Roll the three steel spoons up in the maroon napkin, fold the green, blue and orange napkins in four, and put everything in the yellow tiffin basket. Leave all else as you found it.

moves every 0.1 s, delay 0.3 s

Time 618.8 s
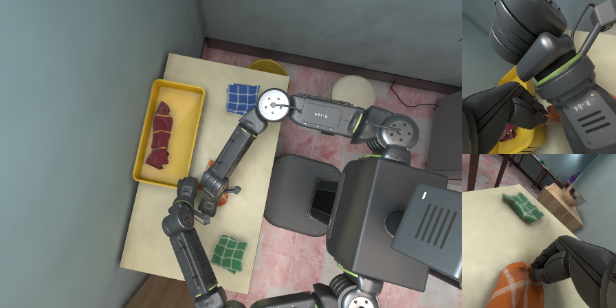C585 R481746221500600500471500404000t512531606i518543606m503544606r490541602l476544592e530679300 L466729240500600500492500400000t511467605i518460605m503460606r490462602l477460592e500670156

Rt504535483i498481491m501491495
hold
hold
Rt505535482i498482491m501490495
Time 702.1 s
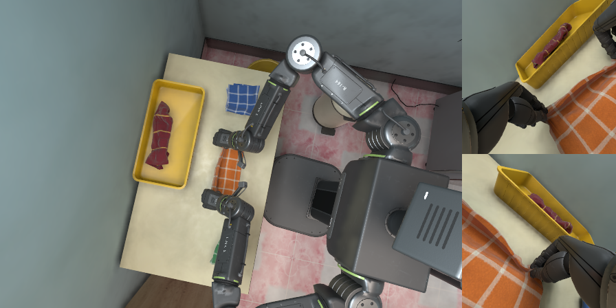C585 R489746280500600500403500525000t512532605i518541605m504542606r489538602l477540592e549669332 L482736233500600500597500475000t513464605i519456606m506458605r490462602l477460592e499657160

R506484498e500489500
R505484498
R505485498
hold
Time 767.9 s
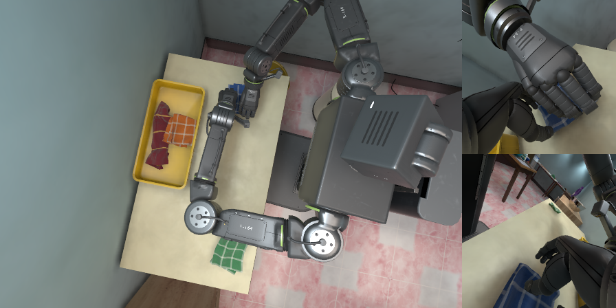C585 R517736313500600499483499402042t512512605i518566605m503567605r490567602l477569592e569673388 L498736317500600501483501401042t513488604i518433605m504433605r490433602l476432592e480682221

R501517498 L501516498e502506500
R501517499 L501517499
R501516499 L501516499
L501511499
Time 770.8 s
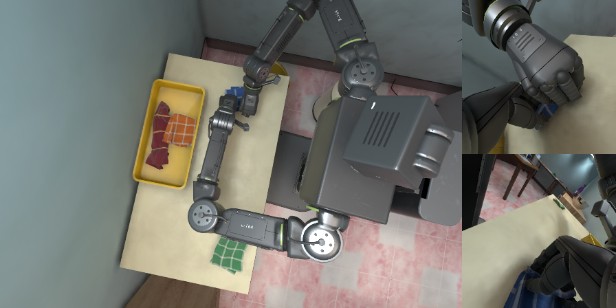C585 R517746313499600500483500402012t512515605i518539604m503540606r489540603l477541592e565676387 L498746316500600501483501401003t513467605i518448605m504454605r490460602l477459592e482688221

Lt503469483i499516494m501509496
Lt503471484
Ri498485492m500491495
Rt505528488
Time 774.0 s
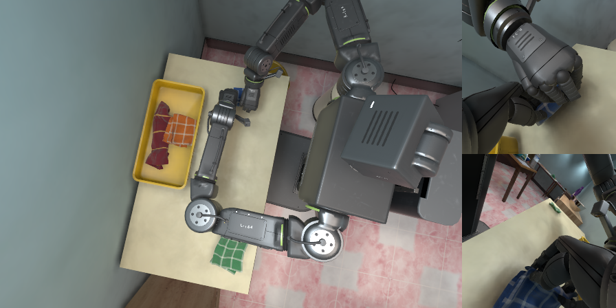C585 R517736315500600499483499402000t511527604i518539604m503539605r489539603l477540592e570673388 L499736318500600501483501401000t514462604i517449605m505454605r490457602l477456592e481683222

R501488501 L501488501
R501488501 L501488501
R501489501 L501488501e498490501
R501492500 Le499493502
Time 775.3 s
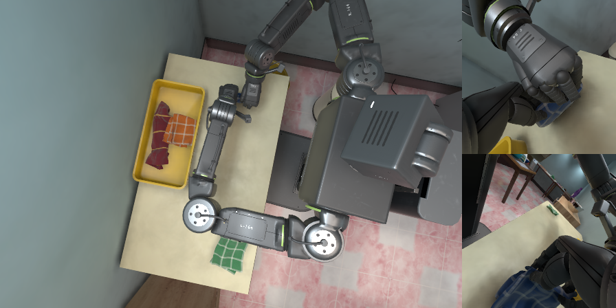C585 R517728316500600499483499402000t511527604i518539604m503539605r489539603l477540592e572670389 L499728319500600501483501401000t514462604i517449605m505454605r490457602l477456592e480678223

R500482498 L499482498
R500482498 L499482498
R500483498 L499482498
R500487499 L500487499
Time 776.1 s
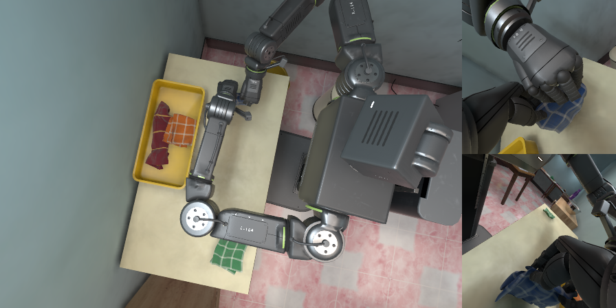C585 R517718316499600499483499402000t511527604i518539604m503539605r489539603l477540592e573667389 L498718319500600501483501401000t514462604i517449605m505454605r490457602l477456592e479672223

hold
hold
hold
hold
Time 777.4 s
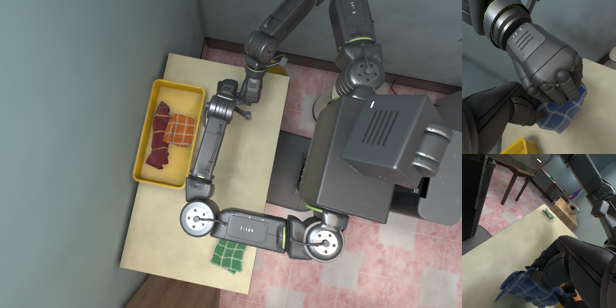C585 R517717316500600499483499402000t511527604i518539604m503539605r489539603l477540592e573667389 L498717319500600501483501401000t514462604i517449605m505454605r490457602l477456592e479672223

R485477498e484490498 L485477499501500500500
R482479499501500500500e482491496 L482478499
R479482500e481493495 L479481500501501500500
R477486500501500500500 L477485500
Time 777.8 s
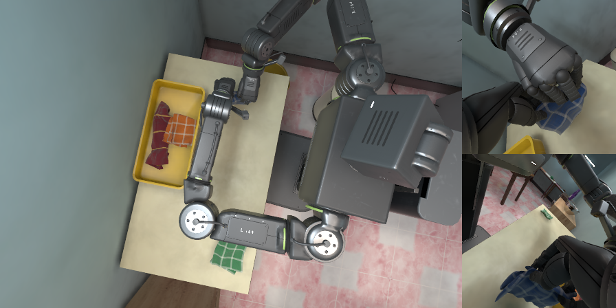C585 R514712315500600500483500402000t511527604i518539604m503539605r489539603l477540592e570666389 L495712319500600501483501401000t514462604i517449605m505454605r490457602l477456592e479670222

R475489500501500500500 L475489500
R474491500 L474491501501500500500e500496501
R473493500 L473494501
R473495501501501500500 L473495501
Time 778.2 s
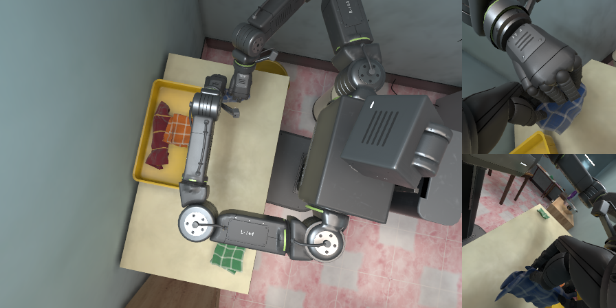C585 R507706316500600501483501402000t511527604i518539604m503539605r489539603l477540592e565663388 L488706319500600502483502402000t514462604i517449605m505454605r490457602l477456592e478668221

R472496501 L472496501
R472497501 L472497501
R472497501 L472497501501501500500
R473497500 L472498500
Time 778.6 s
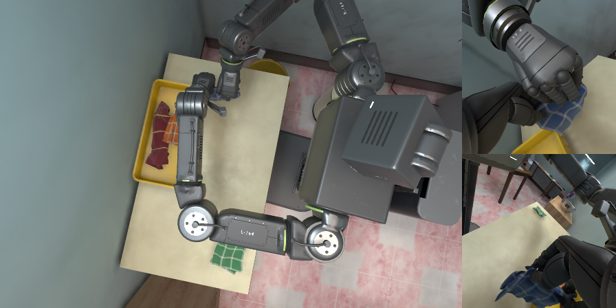C585 R498704316500600501482501402000t511527604i518539604m503539605r489539603l477540592e558662386 L479704320501600503483503402000t514462604i517449605m505454605r490457602l477456592e478667222

R473498501 L473498501
R473499501501501500500e479497489 L473498501e503502508
R472499501 L473499501e502500514
R472499501 L472499501e503500514
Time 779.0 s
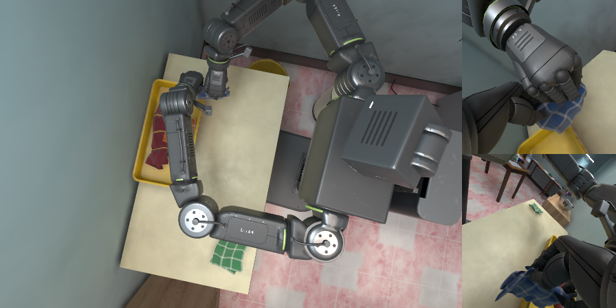C585 R490704317501600501482502402000t511527604i518539604m503539605r489539603l477540592e551662383 L471704320501600503482503402000t514462604i517449605m505454605r490457602l477456592e479668224

R472499500501501501500 L472500501e503498517
R473501501 L472500501e504500519
R473502501 L473501502501501501500e505501521
R473503501 L473502502e506500523
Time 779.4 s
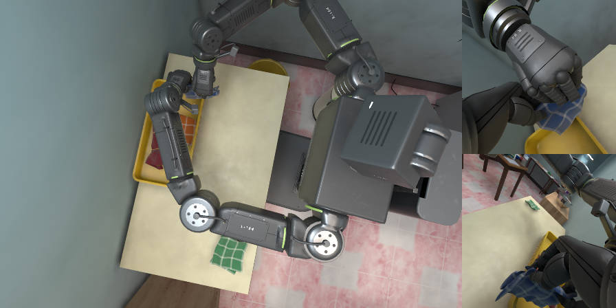C585 R479704318501600502481502402000t511527604i518539604m503539605r489539603l477540592e544661380 L461704321501600503482503402000t514462604i517449605m505454605r490457602l477456592e479668228

R473504501501500500500 L473505502
R474507501 L474508502
R478512501502501500500 L479513501e509498526
R483518501 L485518502501500500500e509499525
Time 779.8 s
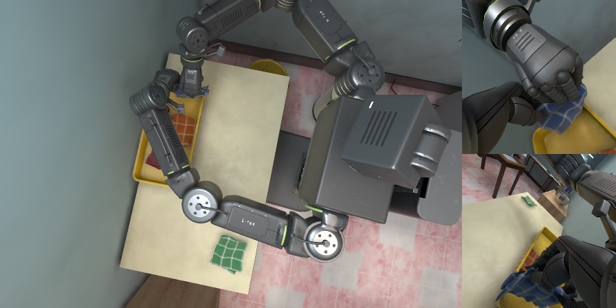C585 R470704318501600503481503402000t511527604i518539604m503539605r489539603l477540592e538662376 L451704322501600504481504402000t514462604i517449605m505454605r490457602l477456592e481668233

R491520500 L491519501e508502517
R497520500501500501500 L497519501e505504513
R500517500 L500516500501500501500e503507507
R501513499501500500500 L502512500
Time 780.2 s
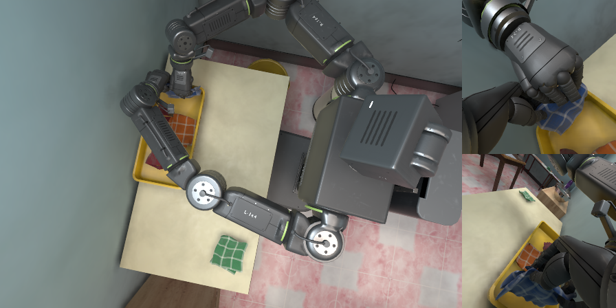C585 R463709319501600504480504402000t511527604i518539604m503539605r489539603l477540592e532663371 L444709323501600504480504402000t514462604i517449605m505454605r490457602l477456592e484668241

R501507499501500500500 L502507499
hold
hold
hold
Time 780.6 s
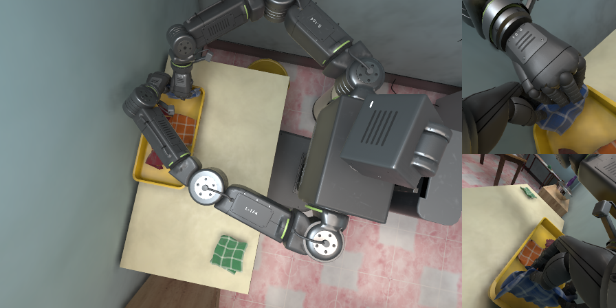C585 R462714319501600505480505402000t511527604i518539604m503539605r489539603l477540592e531666370 L444714324501600505480505402000t514462604i517449605m505454605r490457602l477456592e485669243

hold
hold
hold
R502499498 L502499497
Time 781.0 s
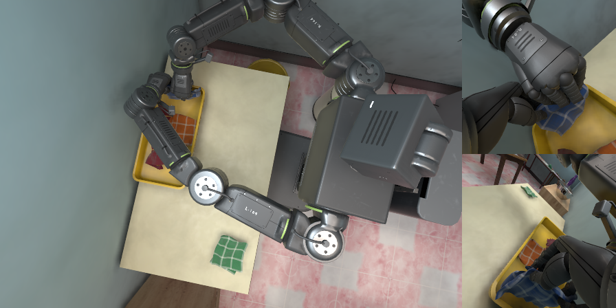C585 R462715319501600505480505402000t511527604i518539604m503539605r489539603l477540592e531666370 L444715324501600505480505402000t514462604i517449605m505454605r490457602l477456592e485670243

hold
hold
hold
hold
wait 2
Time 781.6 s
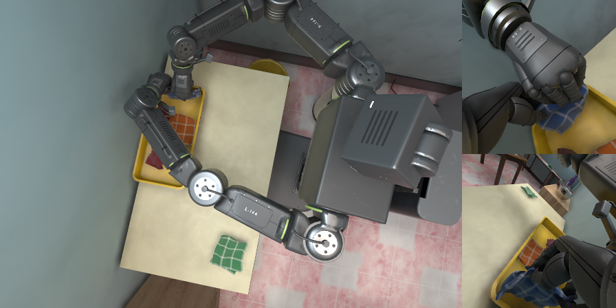C585 R462715319501600505480505402000t511527604i518539604m503539605r489539603l477540592e531666370 L444715324501600505480505402000t514462604i517449605m505454605r490457602l477456592e485670243

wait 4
R500500497 L501501497
R499502494 L501503497
R498505492 L501506498501500499500
R498508491501500500500 L502508499
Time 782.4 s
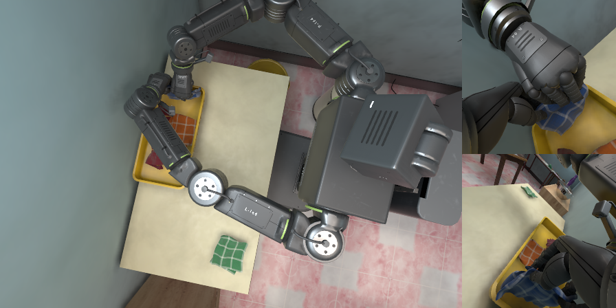C585 R462715319501600505480505402000t511527604i518539604m503539605r489539603l477540592e531666370 L444715324501600505480505402000t514462604i517449605m505454605r490457602l477456592e485670243

R500510494502500500500 L504510502502500499500
R502511497503500500500 L506510503503500500500
R504512499504500500500 L507510504504500500500
R505513500504500499500 L507509503504500499500
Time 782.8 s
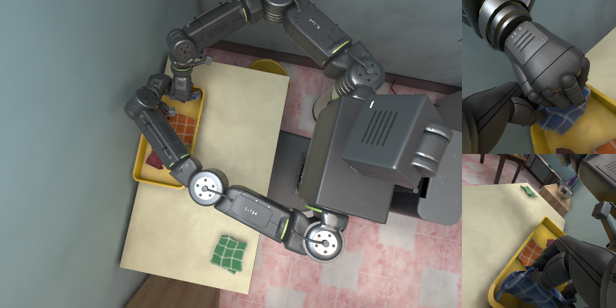C585 R462716318501600505480505402000t511527604i518539604m503539605r489539603l477540592e530666369 L444716324501600506480506402000t514462604i517449605m505454605r490457602l477456592e485671243

R505512500505500499500 L506509502505500499500
R505510500505500499500 L506509500505500499500
R504508500505500499500 L505507499505500499500
R503505499504500499500 L504505499504500499500
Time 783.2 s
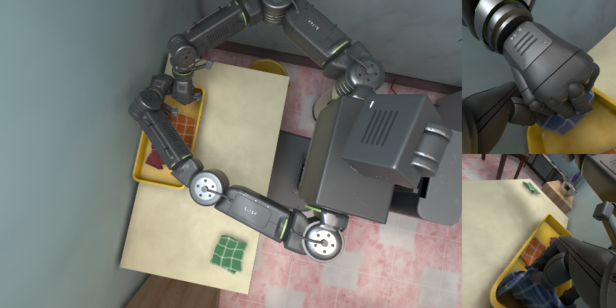C585 R462720317501600508480509402000t511527604i518539604m503539605r489539603l477540592e530668369 L445720325502600509480509402000t514462604i517449605m505454605r490457602l477456592e485674242

R502503499
R502501499502500500500
hold
hold
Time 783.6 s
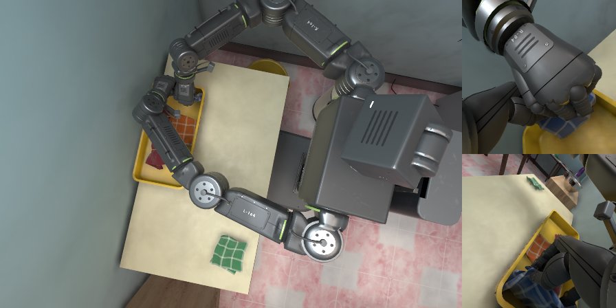C585 R463724318503599514481514403000t511527604i518539604m503539605r489539603l477540592e529668369 L446723326503599514480515403000t514462604i517449605m505454605r490457602l477456592e485677240

hold
R499500496501500500500 L500500495501500500500
R497500493502500500500 L498501492502500500500
R496501490503500500500 L497502490503500500500
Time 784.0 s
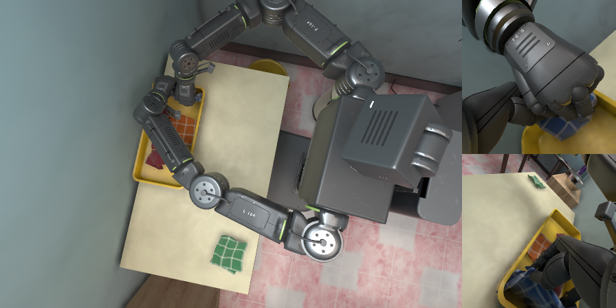C585 R464724318503599516481516403000t511527604i518539604m503539605r489539603l477540592e529668368 L447723326504599515480516403000t514462604i517449605m505454605r490457602l477456592e485678240

R496501489503500499500 L496503489503500500500
R496502490503500499500 L496503489503500499500
R496502490503500499500 L497503489503500499500
R496502490503500500500 L497502489503500499500
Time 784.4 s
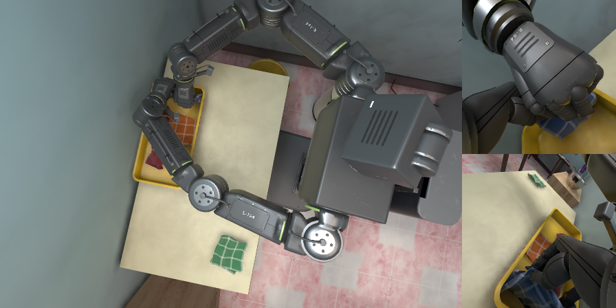C585 R463724316503598517481517403000t511527604i518539604m503539605r489539603l477540592e528667367 L446724325503599517480517403000t514462604i517449605m505454605r490457602l477456592e484679238

R496501490503500500500 L497502490503500500500
L498501492
R499500496
hold
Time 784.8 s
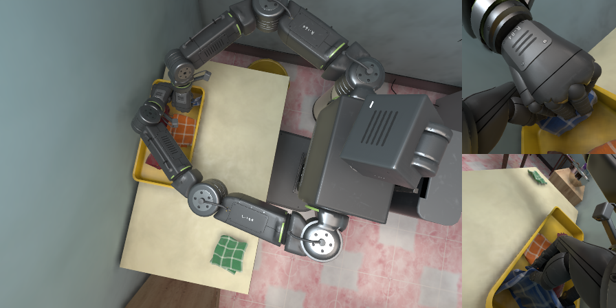C585 R461725313504598521481521404000t511527604i518539604m503539605r489539603l477540592e525667364 L444725322504598520481521404000t514462604i517449605m505454605r490457602l477456592e483681235

hold
hold
hold
hold
hold
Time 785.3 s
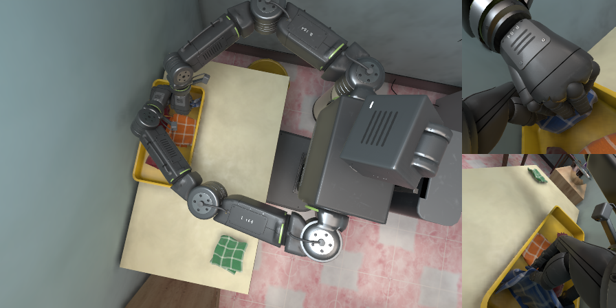C585 R460726312504597522481523404000t511527604i518539604m503539605r489539603l477540592e523667362 L443725320504598522481522404000t514462604i517449605m505454605r490457602l477456592e483682233

L502499500
hold
hold
L501499499
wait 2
R501501498501500500500 L501501497502500499500
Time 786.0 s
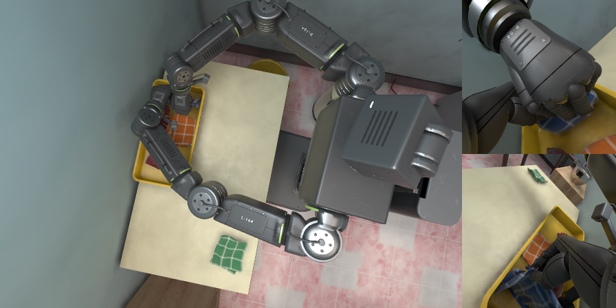C585 R460726312504597522481522404000t511527604i518539604m503539605r489539603l477540592e523667362 L443726321504598522480522404000t514462604i517449605m505454605r490457602l477456592e483682233

R501503496503500500500 L501503495503500499500
R501506494504500499500 L500505492504500499500
R501507493506500499500 L500507490505500499500
R501508492506500499500e491497489 L500508488506500499500
R501509492506500499500 L500509487506499499500e498511486
R501509491506500499500 L500508488506499499500
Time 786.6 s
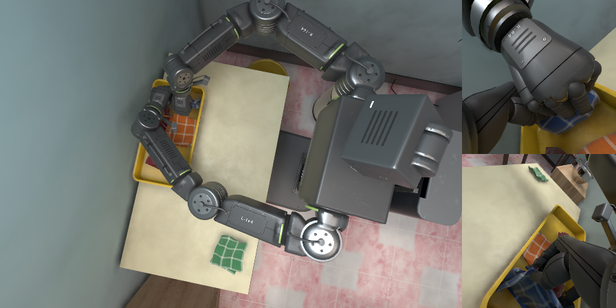C585 R460727311505597524481525405000t511527604i518539604m503539605r489539603l477540592e523667362 L443726320505597524481525405000t514462604i517449605m505454605r490457602l477456592e483683232

R501509491506500499500 L500508488506500499500
R500509491506500499500 L500508488506500499500
R500509492506500499500 L499508487506500499500
R500509491505500499500 L499508487506500499500
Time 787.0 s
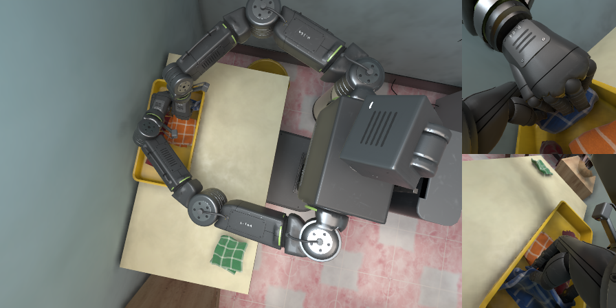C585 R460730309506595530482531407000t511527604i518539604m503539605r489539603l477540592e520666358 L443729316506595530482531407000t514462604i517449605m505454605r490457602l477456592e483686227

R500509491505500499500 L499507487505500499500
R500509491505500499500 L500508488505500499500
R500508492505500499500 L500507488505500499500
R501507492505500500500 L500507489505500499500
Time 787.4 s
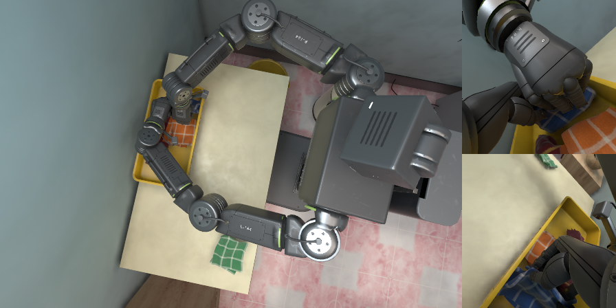C585 R460733307507593537482537409000t511527604i518539604m503539605r489539603l477540592e517667354 L442732313507593536482537409000t514461604i517449605m505454605r490457602l477456592e483690223

R501506493504500500500 L500505490504500499500
R501505494503500500500 L500504492503500499500
R501504496502500499500 L500503494
L501501496501500500500
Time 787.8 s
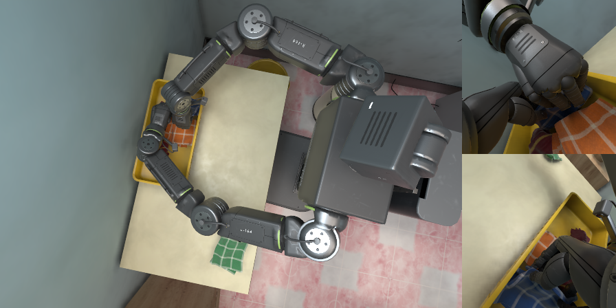C585 R460736304508591542482542411000t511527604i518539604m503539605r489539603l477540592e515667350 L442735309508591542482543411000t515461604i517449605m505454605r490457602l477456592e484694220

R501501498501500500500
R501500499
hold
hold
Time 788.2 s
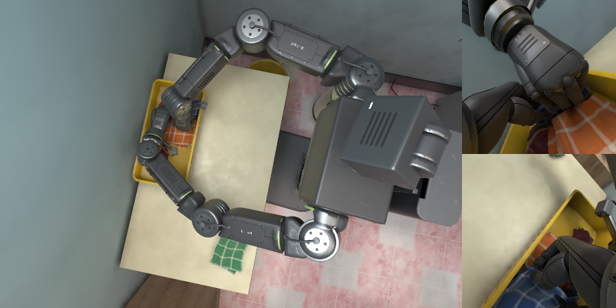C585 R460737303509589544483545412000t511527604i518539604m503539605r489539603l477540592e514668348 L441736307509589544483545412000t515461604i517449605m505454605r490457602l477456592e485696219

hold
hold
hold
R501500501
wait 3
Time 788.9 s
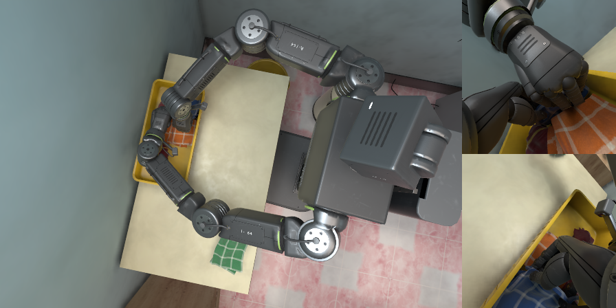C585 R460737303509589545483545413000t511527604i518539604m503539605r489539603l477540592e514668348 L442736307509589544483545412000t515461604i517449605m505454605r490457602l477456592e485696218

hold
Rt504525489i498487493m501493496r500501500l499502500 Lt502477487i500513495m499507496r500498500l499498500
Rt503512496i500500499m501504499r500507500l497510501 L501499499t500493495i500504498m499499498r500493500l499492500
R501498499t502497500i500515501m500516501r499515500l498519501 Lt498513500i500495500m499490500r500486501l499488500
Rt501491501i500519501m500517501r500519500l500519500 Lt498520501i499492501m500488501r500485500l500488500
Rt501488501i499518500m501513499l502511499 Lt498521502i500491501m500488501l500492500
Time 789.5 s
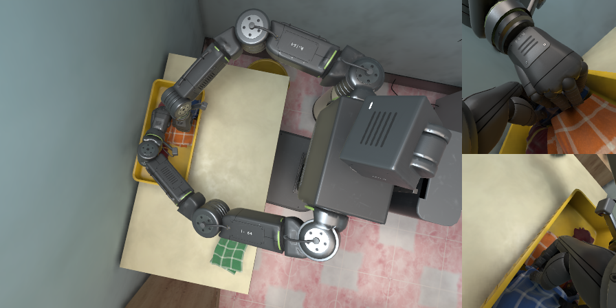C585 R460737303509589545483545413000t511528604i518539605m502539605r489539603l477541592e514668348 L442736307509589544483545412000t515461604i518449605m504454605r490456602l477455592e485696218

Rt500492501i500509500m501508499r501508500l502505499 Lt499511500i500495500m500494500l501494500
Rt500497501i500503500 Lt500504500
hold
Rt500501500
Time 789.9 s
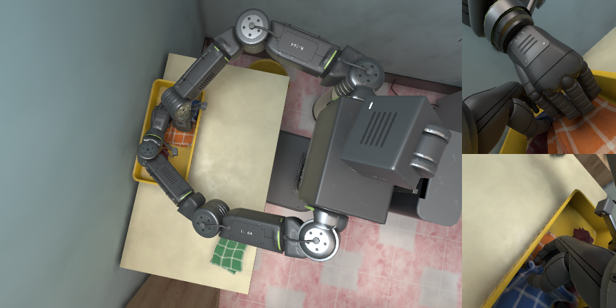C585 R460737303509589545483545413025t513520604i518559605m503556605r489558602l476560592e514668348 L441736307509589544483545413026t513480605i518441606m503441605r490441602l476441592e485696218

L501498499t500499500
R501498499 L501497498
R501498498
R501497498 L501497498
R501498498 L501497498
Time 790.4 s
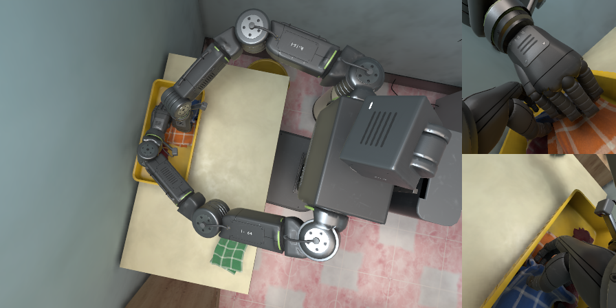C585 R460737303509589545483545413028t513519605i518560605m503560605r490560603l477562592e514668348 L441736307509589544483545412028t513481604i518440605m503440605r490440602l477439592e485696218

R501498498
R501498498 L501498498
L501498498
R501498499
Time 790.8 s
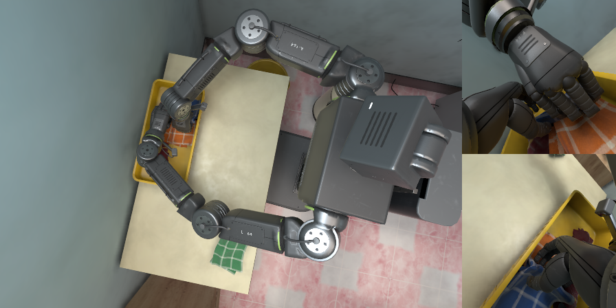C585 R460737302509589545483545413028t513519605i518560605m503560605r490560603l477562592e514668348 L441735306509589544483545412028t513481604i518440605m503440605r490440602l477439592e485695218

hold
hold
hold
R501497497499500500500 L501497497
R500495495498500500500 L501495494499500500500
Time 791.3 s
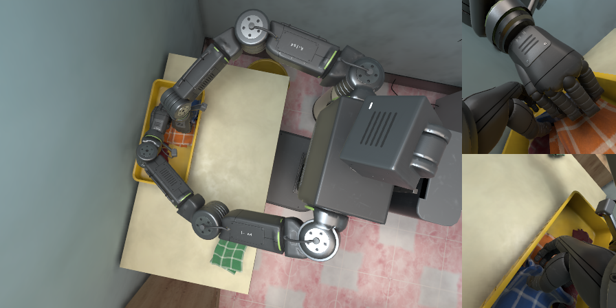C585 R460736302509589545483545413028t513519605i518560605m503560605r490560603l477562592e514667347 L441735306509589544483545412028t513481604i518440605m503440605r490440602l477439592e484695217

R499491491497500501500 L500493490497500501500
R499489489495500501500 L499491487496500501500
R499487487494500501500 L498489486494500501500
R499486488493500501500 L499487487493500501500
R499484489492500502500e502496503 L499485488492500502500
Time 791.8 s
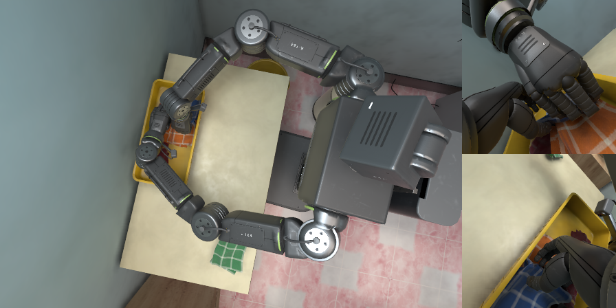C585 R459735300509590543483544412028t513519605i518560605m503560605r490560603l477562592e513667347 L441734304509590543483544412028t513481604i518440605m503440605r490440602l477439592e484695215

R499483491491500502500 L499484490492500502500
R499482493491500502500 L499483491491500502500
R500482494491500502500 L500482493491500502500
R500481495491500502500 L501481495490501502500
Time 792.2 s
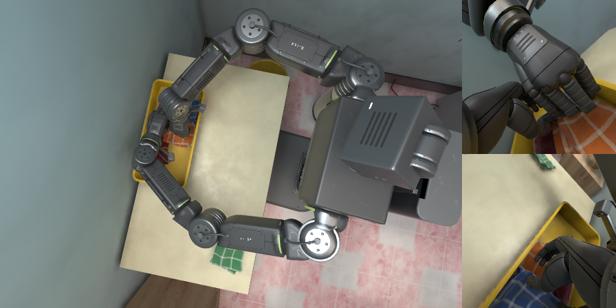C585 R458731296507593536482537409028t513519605i518560605m503560605r490560603l477562592e514667348 L440731300508593537482538409028t513481604i518440605m503440605r490440602l477439592e483691212

R501481496491500502500 L500480495490500502500e493477501
R500481497490500502500 L500481496490500502500
R501481497490500502500 L500481496490500502500
R500482498491500502500 L501483497491500502500
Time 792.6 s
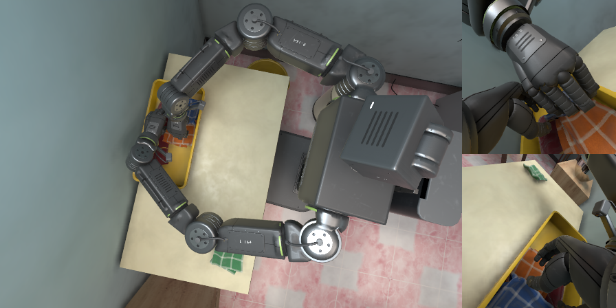C585 R458725293505596527481527406028t513519605i518560605m503560605r490560603l477562592e515666350 L439725297505596527481528406028t513481604i518440605m503440605r490440602l477439592e481685210

R501485498493500502500e503498506 L501484498492500502500e499489505
R501488498494500501500 L502488498494500501500e498489506
R501491498 L501490499496500501500e498490506
R501494499497500500500 L501494499
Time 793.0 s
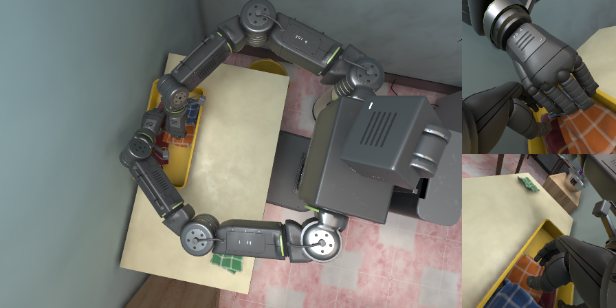C585 R458719292503599516481517403028t513519605i518560605m503560605r490560603l477562592e517666353 L439719296503599516481517403028t513481604i518440605m503440605r490440602l477439592e479678210

hold
hold
hold
B500501500
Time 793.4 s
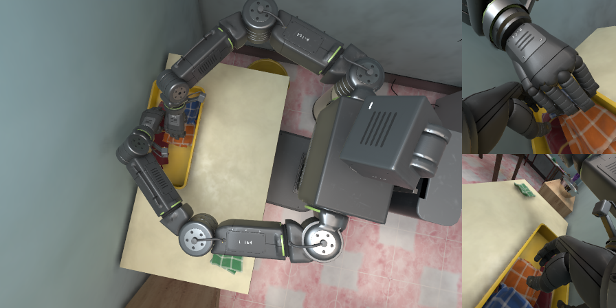C585 R458716292502599511481511403028t513519605i518560605m503560605r490560603l477562592e518665355 L439716295502599511481511403028t513481604i518440605m503440605r490440602l477439592e478675211

B497507500
B491518500
B485532500
B479544500
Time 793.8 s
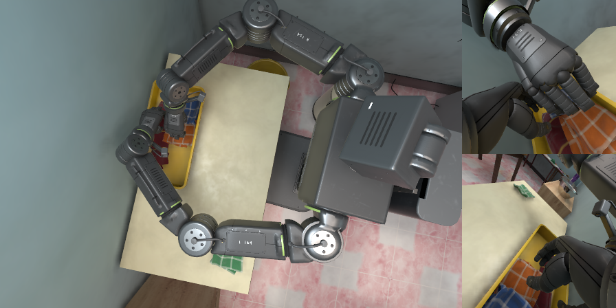C585 R457716291502599510481510402028t513519605i518560605m503560605r490560603l477562592e518665355 L439716295502599511481511402028t513481604i518440605m503440605r490440602l477439592e478674211

B475553499
L501499497500500500500 B473557499
B473557499
B475554500
